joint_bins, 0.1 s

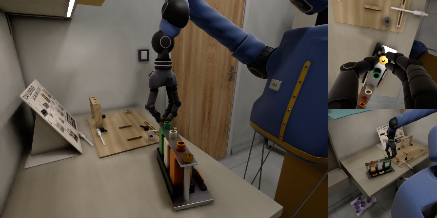R joints 130 21 -118 117 -62 27 -20, 645 -23 165, 0 1 -100, -92 -39 0, 14, tips 0 -19 176, 15 17 178, -15 18 178. Torso joints 558. Base. Camera 752 592 401, -17 -93 -31, -98 18 0

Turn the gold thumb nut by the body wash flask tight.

127 129 130 128 126 128 166 0 128 128 128 128 128 128 128 128 128 127 128 128 128
